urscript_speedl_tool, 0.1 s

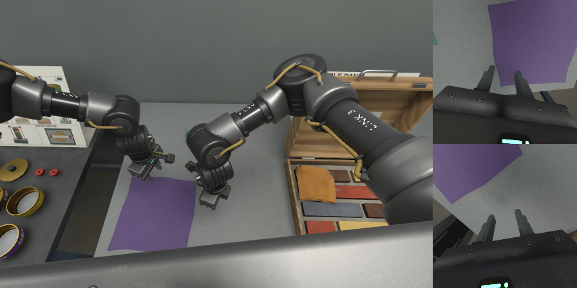R -5 654 210, 0 100 0, 38 0 92, 43. L -217 654 298, 0 100 0, -39 0 -92, 43. Base. Head -6 57. Camera 777, 0 84 54, 100 0 0

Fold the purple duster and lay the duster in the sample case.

speedl(in_tool([0.000, 0.000, 0.000, 0.00, 0.00, 0.00]), a=5) # right
rq_move(155) # right
speedl(in_tool([0.000, 0.000, 0.000, 0.00, 0.00, 0.00]), a=5) # left
rq_move(156) # left
set_base([0.001, 0.000, 0.53])
set_head([0.00, 0.00])
